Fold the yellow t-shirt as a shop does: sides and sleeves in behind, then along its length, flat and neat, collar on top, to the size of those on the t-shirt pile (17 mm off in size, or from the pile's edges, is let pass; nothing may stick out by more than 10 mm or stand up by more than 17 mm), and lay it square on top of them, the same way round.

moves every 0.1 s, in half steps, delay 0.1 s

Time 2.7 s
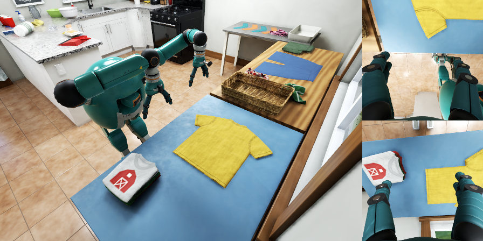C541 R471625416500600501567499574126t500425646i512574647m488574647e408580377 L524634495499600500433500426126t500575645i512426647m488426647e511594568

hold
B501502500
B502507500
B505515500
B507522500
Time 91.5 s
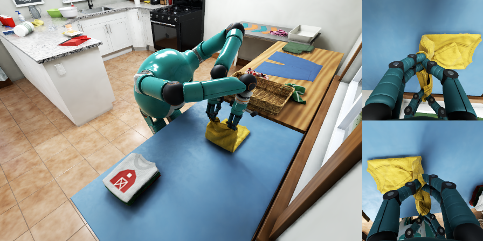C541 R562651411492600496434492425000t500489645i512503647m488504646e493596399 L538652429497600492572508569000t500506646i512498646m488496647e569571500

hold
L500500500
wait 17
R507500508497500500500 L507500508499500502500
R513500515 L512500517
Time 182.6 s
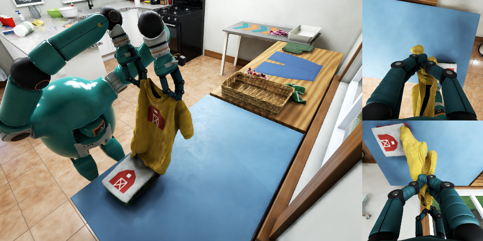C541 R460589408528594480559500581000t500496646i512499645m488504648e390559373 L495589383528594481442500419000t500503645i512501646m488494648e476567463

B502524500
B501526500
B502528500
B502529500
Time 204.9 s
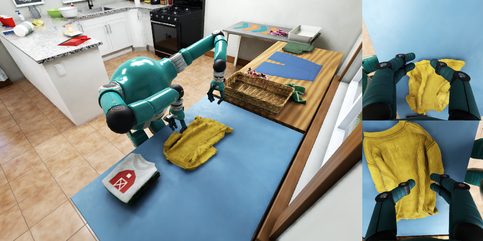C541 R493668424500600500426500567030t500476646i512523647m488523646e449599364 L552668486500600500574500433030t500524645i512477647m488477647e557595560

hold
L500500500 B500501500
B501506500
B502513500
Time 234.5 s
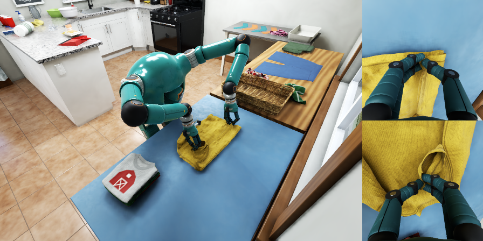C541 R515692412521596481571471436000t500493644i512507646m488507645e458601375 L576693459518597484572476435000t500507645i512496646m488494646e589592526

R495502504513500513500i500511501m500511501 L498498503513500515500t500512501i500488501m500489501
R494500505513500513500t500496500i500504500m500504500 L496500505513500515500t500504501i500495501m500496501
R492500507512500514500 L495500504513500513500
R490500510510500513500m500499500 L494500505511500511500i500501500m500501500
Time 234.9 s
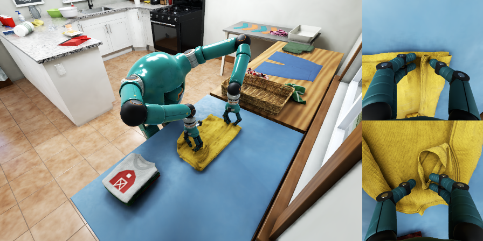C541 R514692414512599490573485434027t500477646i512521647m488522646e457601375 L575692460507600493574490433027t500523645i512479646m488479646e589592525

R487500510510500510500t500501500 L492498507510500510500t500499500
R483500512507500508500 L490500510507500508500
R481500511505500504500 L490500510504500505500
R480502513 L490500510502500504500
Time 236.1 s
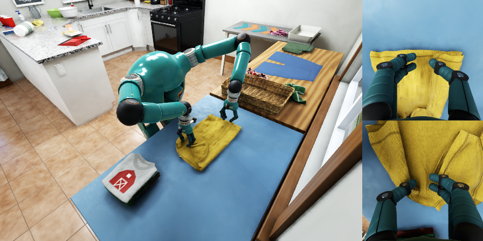C541 R504690421503600498574496433025t500479645i512521647m488521646e454599375 L570688465498600502574503433025t500522646i512479647m488480646e588591526

R509456494500500500500 L511460489
R505478496 L506484495
L502494497
hold
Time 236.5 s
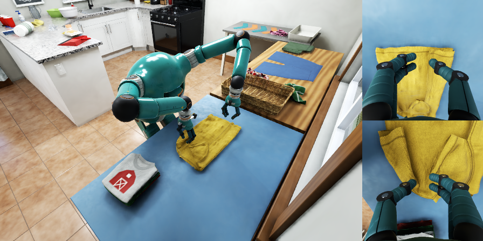C541 R504682420503600498574496433025t500479645i512521647m488521646e451595375 L571681463498600502574503433025t500522646i512479647m488480646e587588528

hold
hold
B493500500
B478500500
B463500500
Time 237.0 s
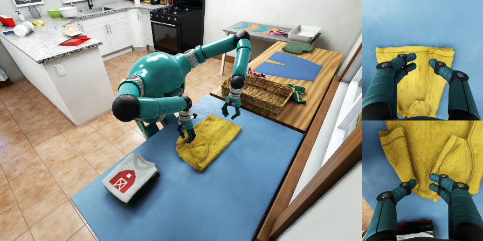C541 R504683421503600498574497433025t500479645i512521647m488521646e451595376 L571681464498600502574503433025t500522646i512479647m488480646e587588528

B454500500
B455500500
B465500500
B482500500
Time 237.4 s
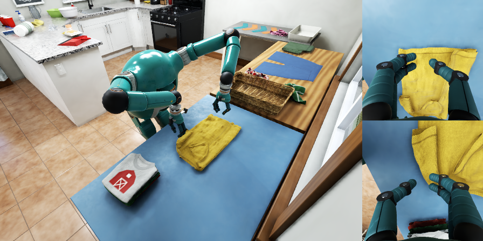C541 R490682433503600498574496433025t500479645i512521647m488521646e438595388 L557680476498600502574503433025t500522646i512479647m488480646e574588540

hold
hold
hold
L499498502
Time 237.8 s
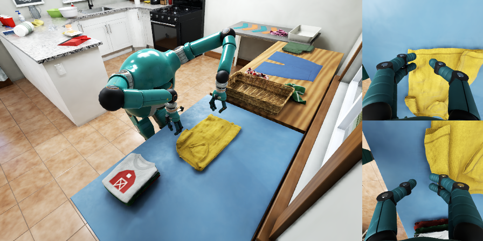C541 R487683436503600498574496433025t500479645i512521647m488521646e434595391 L554681479498600502574503433025t500522646i512479647m488480646e570588543

hold
hold
hold
R504502501498496499500 L495504504498500499500t500505500i500495500m500494500
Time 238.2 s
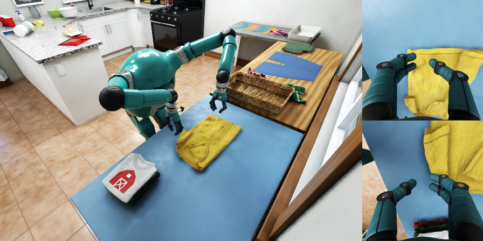C541 R487682436503600498574496433025t500479645i512521647m488521646e434595391 L554681479498600502574503433025t500522646i512479647m488480646e570588543

R508504503498492496500 L487506510497500498500
R512506504496488495500 L483510512497500498500i500495500m500495500
R515506504495486494500 L483512512496500495500
R515506504495484494500 L482512514496500495500
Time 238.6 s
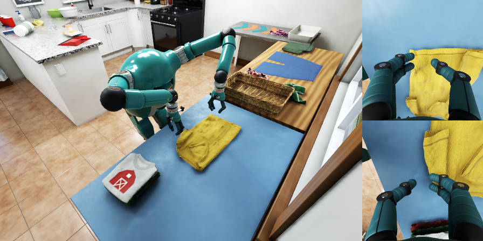C541 R489683436505600496578494437025t500479645i512521647m488521646e436596391 L552682480499600501574501433034t500526646i512475647m488475647e570588544

R515506504495484494500 L479512514495500496500
R515506504496486492500 L479512514495500496500
R515506504496486492500 L481512515495500496500
R513506503495488494500 L483510512495500496500
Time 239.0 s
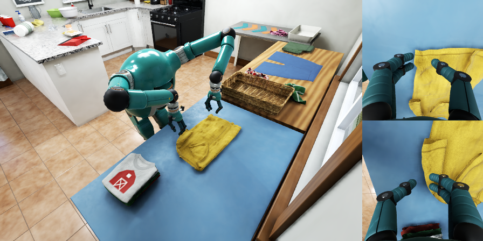C541 R492684437511599494584487447025t500479645i512521647m488521646e438596391 L548685483503600498574496433036t500527646i512474647m488474647e570587545

R510506503496490495500 L486508509
R506504502 L491504506
R502502501498498499500 Le496494495
hold
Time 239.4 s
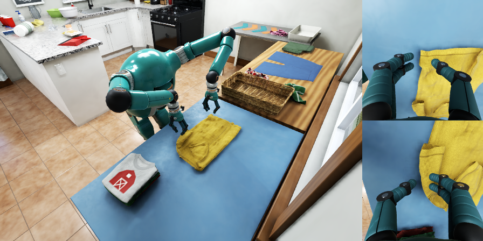C541 R495686438515599492587483453025t500479645i512521647m488521646e440597391 L545686485505600495574493433036t500527646i512474647m488474647e571588546

hold
R500504497 L500506500
R501508498 L498512499
R501512498500498500500 L497514498
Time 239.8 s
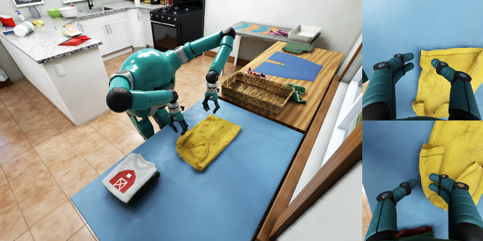C541 R495686438515598492587482454025t500479645i512521647m488521646e440597391 L545687485505600496574494433036t500527646i512474647m488474647e570587545

R501514498 L498514496502500501500
R501516498 L498516496
R501516498 L497518498502500501500
R501516498 L497518498502500501500
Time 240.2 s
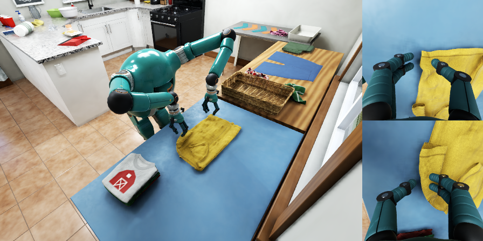C541 R495689437516598492587482454025t500479645i512521647m488521646e441599391 L545690485504600496574495433036t500527646i512474647m488474647e571589542

R500514500500498500500 L498516496
R500512500 L498514496502500501500
R500510500 L498510499
R501506498 L498506499
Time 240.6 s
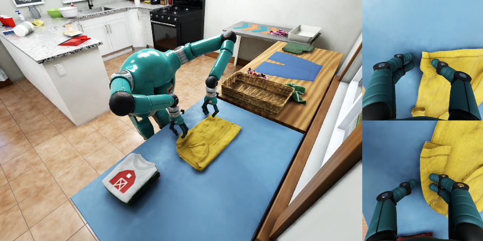C541 R495692437515598492588483455025t500479645i512521647m488521646e442601391 L544694484503600498574496433036t500527646i512474647m488474647e571591540

R500502500 L500502500
hold
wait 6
R503500500t500505500i500495500m500495500 L501500498t500494500i500505500m500505500
R504502498500500497500 L502500497502500501500
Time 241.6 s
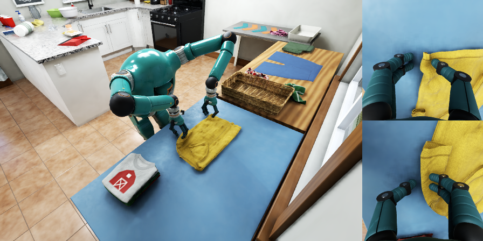C541 R495693437516598492588482455025t500479645i512521646m488521646e442602391 L544694484503600498574496433036t500527646i512474647m488474647e571591539

R505502496498500496500t500505500e500498500 L504500495i500505500m500505500
R505500496496500495500t500505500i500495500m500495500e502494501 L505500496t500494500i500505500m500505500
R507498498496500495500t500505500i500495500m500495500 L505500496t500494500i500505500m500505500
R504500498498500496500t500505500i500495500 L505500496i500505500m500505500
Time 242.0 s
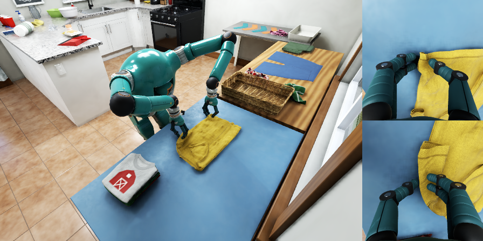C541 R496693436518598491587479455015t500484645i512516646m488516646e442602391 L545694483502600498574497433024t500520646i512479647m488479647e571592539

R504500498498500496500t500505500i500495500m500495500 L504500495502500501500t500494500i500505500m500505500
R504500498498500496500t500505500i500495500m500495500 L505500496t500494500i500505500m500505500
R505500496t500505500i500495500m500495500 L505500496t500494500i500505500m500505500
Rt500505500i500495500m500495500 L505500496t500494500i500505500m500505500
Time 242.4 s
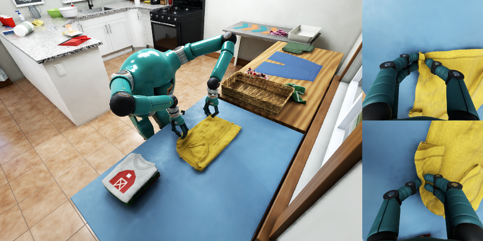C541 R497693436521597489586476456003t500490646i512510647m488510647e442602391 L546694482502600499574498433012t500514646i512485647m488485647e571592539

Rt500505500i500495500m500495500 L505500496t500494500i500505500m500505500
Rt500505500i500495500m500495500 L505500496500500503500t500494500i500506500m500505500
Rt500506500i500494500m500494500 L504500495t500494500i500506500m500506500
Rt500503499i500498499m500497499 Lt500493499i500506499m500506499
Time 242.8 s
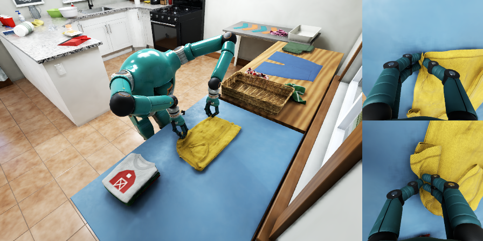C541 R498693436522597489586476456000t500493646i512507647m488507647e442602391 L547694481501600499574499433001t500508646i512490647m488489647e572592539

Rt500513493i500490495m500489495 L501502498t500497499i500508499m500507499
Rt500523487i500482491m500481491 Li500504498m500505498
Rt500529482i500477488m500476487 Lt500487493i500511495m500510495
Rt500528483 Lt500477488i500517492m500517492
Lt500470482i500523488m500522488
Rm500478488
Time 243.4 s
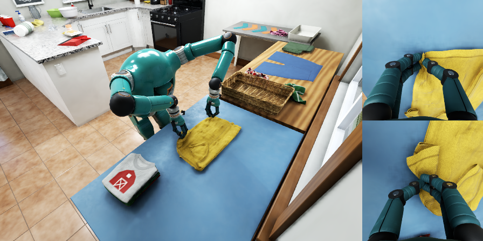C541 R498693436521597489586476456000t500497646i512503647m488504647e442602391 L547694481501600499574499433000t500507647i512491648m488491647e572592539

Rt500525484
R500496500502498501500 L499500502
R500490500502496504500 L499496504m500522489
R497486500502492507500 L499490504502500501500
R494482501503490510500 L499486504
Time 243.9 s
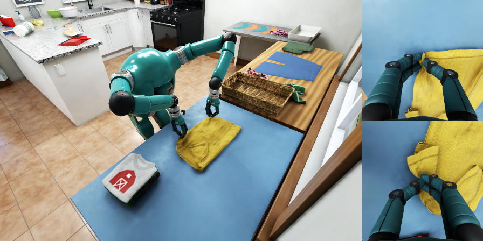C541 R498691436520598490588478457000t500497646i512503647m488503647e442601391 L547693481500600499574499433000t500507647i512491648m488491647e572592539

R494478501504488511500 L499484502
R494478501506488512500 L498484503
R494480501506488512500 L499484504
R494482501504490511500 L499486504
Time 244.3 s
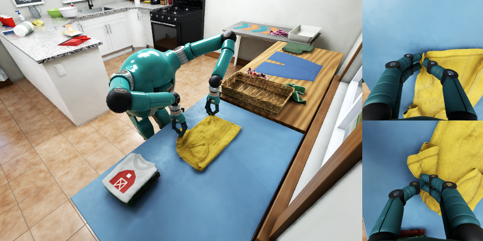C541 R496687436512599495593487465000t500497646i512503647m488503647e440598391 L547690482500600500574500433000t500507647i512491648m488491647e571591541

R496486502502492507500 L500490503
R497492500
L500498500
R500500500
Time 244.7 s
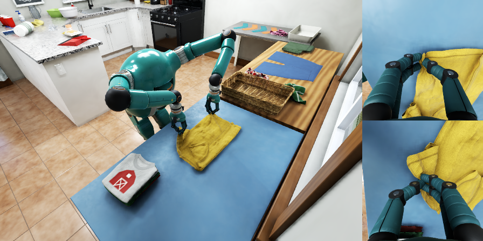C541 R495684436509600497595491469000t500497646i512503647m488503647e439596391 L547688483500600500574500433000t500507647i512491648m488491647e571590542

hold
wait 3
R493500500502490501500
R488500499500482503500
R484502498500476503500 L499500502
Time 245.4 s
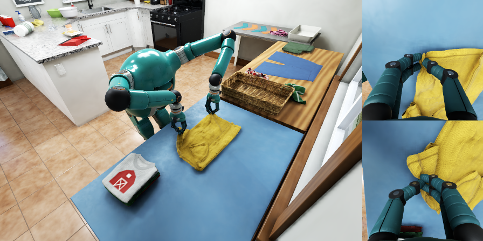C541 R495684436508600498595491471000t500497646i512503647m488503647e439596391 L547688483500600500574500433000t500507647i512491648m488491647e571590542

R481502498500472503500e484494498 Le497494498
R480500497500470503500
R478500496500468503500 L500500500
R477500497500466503500 L502502501
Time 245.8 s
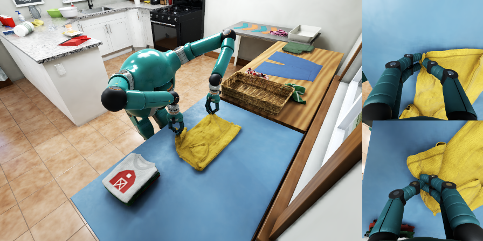C541 R491685436507600499599493491000t500497646i512502646m488503647e436596391 L547688483500600500574500433000t500507647i512491648m488491647e571589542

R478502499500466503500
R480502497500468503500 L500500503
R481500495500472503500 L500500503
R482500497500474503500
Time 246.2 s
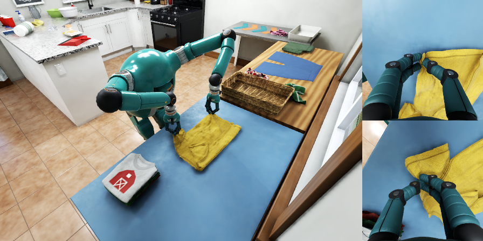C541 R486685435505600501599495515000t500497646i512501646m488503647e431596390 L547688483500600500574500433000t500507647i512491648m488491647e571589542

R486500499499478502500
R493500500499486502500
R497500500
hold
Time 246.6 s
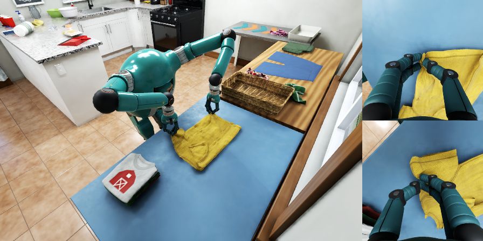C541 R483685434503600501595496531000t500497645i512501646m488503647e429596389 L547688483500600500574500433000t500507647i512491648m488491647e571589543

hold
R504496495504508501500 L501500498502500501500
R508490493507516500500 L502498497
R509486492509518502500 L504496498502500501500
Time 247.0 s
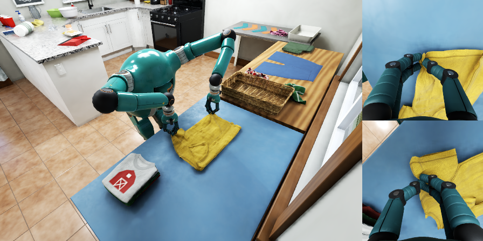C541 R484684434503600503596496527000t500497646i512502646m488503647e428597389 L547688483500600500574501433000t500507647i512491648m488491647e571589542

R510484490509520502500e490492503 L505496496502500501500
R511484489509522502500e489492501 L505496496503500502500
R513484487510524503500e487494500 L505496496503500502500
R513484487510524503500 L505496496
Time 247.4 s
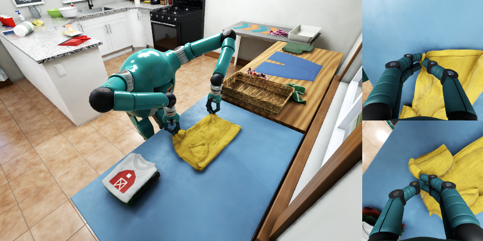C541 R486681432503600509599496512000t500497646i512502646m488503647e426595389 L548688483498600502574503433000t500507647i512491648m488491647e571589542

R514484485512524501500 L506496495500500503500
R514486485512526501500 L506496495502500504500
R515488484513528503500 L505498496
R515488484512528501500 L506498495503500502500
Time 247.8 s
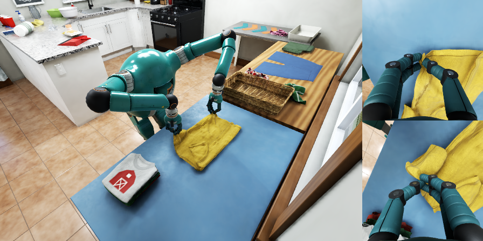C541 R489678429503598517600498493000t500497646i512502646m488503647e423595389 L549687482496600503574505433000t500507647i512491648m488491647e571590542

R516488482512528501500 L508498493505500504500
R516490482511530499500 L508498493505500504500
R517490481508532496500 L508498493503500502500
R519490479508532496500 L508498493502500504500
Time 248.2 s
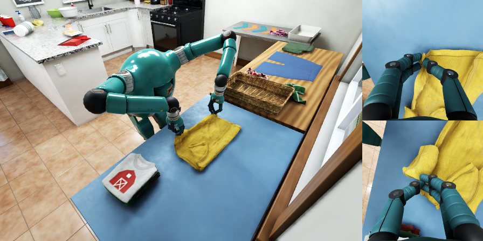C541 R493675426508597525596499471000t500497646i512502646m488503647e420596389 L551686480494600506574509433000t500507647i512491648m488491647e571590541

R521490479508532496500 L509498494504500505500
R521492479508532496500m500484491e489494501 L510498493505500504500
R521494479509534494500 L509498492505500504500
R520494477509534494500 L508500493503500502500
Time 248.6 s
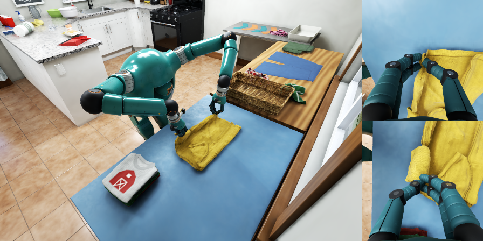C541 R497673421517595527586499449000t500497646i512502646m488499645e418596388 L552686479491599509573513433000t500507647i512491648m488491647e571591539

R519498479508534496500 L509500494502500504500
R523500480504534501500 L509500492504500505500
R523504480500534507500 L509502492505500504500
R526506479497532510500 L508502493503500502500
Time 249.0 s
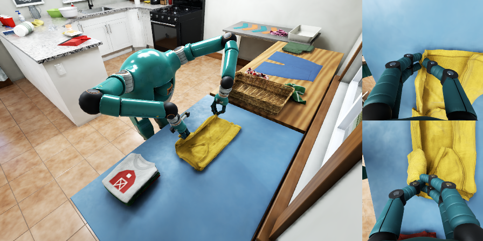C541 R502673417525593527570502429000t500497646i512502646m488499645e416597388 L554686477487599511573517434000t500507647i512491648m488491647e571593538

R524508478499532512500 L508502493503500502500
R523512480499532512500 L509504494505500504500
R523514480499532512500e535492504 L509504494504500505500
R522514481498532509500e534492506 L508504493502500504500
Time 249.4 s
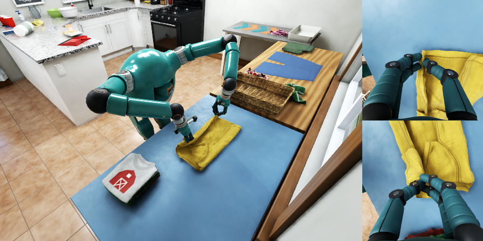C541 R507675412522595520551506414000t500497645i512502646m488499645e423596389 L556686476485598514572521434000t500507647i512491648m488491647e572594535

R521514483498532509500e529494505 L508504493503500502500
R517516485500530510500e532500504 L506506495505500504500
R514514485501528511500 L505502494
R513516487502528514500 L504506495503500502500
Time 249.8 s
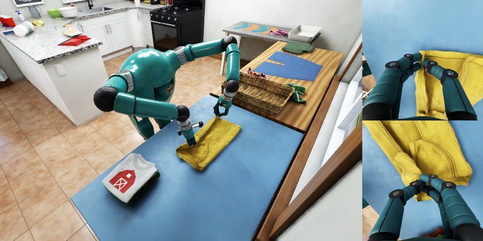C541 R511678408519597515530509405000t500498645i512502647m488499645e430595390 L557687475482597517572524435000t500507647i512491648m488491647e572596533

R514514488502526514500 L506504495503500502500
R513516490503524512500 L505506496502500504500
R510518490504524511500 L505504496502500504500
R509518492504524511500 L504504495
